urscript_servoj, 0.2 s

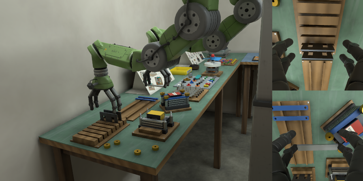R joints 3 -29 64 67 135 127 -49, 433 -217 129, 0 0 -100, -100 -1 0, 91, tips 18 -54 146, 18 53 146, -18 54 146, -18 -54 147. L joints -10 3 38 58 42 -122 -128, 527 119 100, 0 0 -100, 100 0 0, 106, tips 18 61 146, 18 -60 147, -18 -61 147, -18 61 146. Torso joints 832. Base. Camera -119 898 464, 50 -82 -28, -86 -50 -7
servoj([0.0545, -0.5095, 1.1252, 1.1609, 2.3552, 2.2142, -0.8520]) # right
rq_move(71) # right
set_thumb([0.018, -0.054, 0.146]) # right
set_index([0.018, 0.053, 0.146]) # right
set_middle([-0.018, 0.054, 0.146]) # right
set_ring([-0.018, -0.054, 0.147]) # right
servoj([-0.1719, 0.0509, 0.6562, 1.0053, 0.7320, -2.1215, -2.2355]) # left
rq_move(41) # left
set_thumb([0.018, 0.061, 0.146]) # left
set_index([0.018, -0.060, 0.147]) # left
set_middle([-0.018, -0.061, 0.147]) # left
set_ring([-0.018, 0.061, 0.146]) # left
set_torso([0.832])
set_base([0.000, 0.000, 0.0000])

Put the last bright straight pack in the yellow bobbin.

servoj([0.0548, -0.5126, 1.1266, 1.1634, 2.3552, 2.2150, -0.8526]) # right
rq_move(70) # right
set_index([0.018, 0.054, 0.146]) # right
set_middle([-0.018, 0.048, 0.147]) # right
set_ring([-0.018, -0.048, 0.147]) # right
servoj([-0.1724, 0.0524, 0.6528, 1.0046, 0.7293, -2.1170, -2.2376]) # left
set_index([0.018, -0.061, 0.146]) # left
set_ring([-0.018, 0.061, 0.147]) # left
set_base([0.000, 0.000, 0.0001])
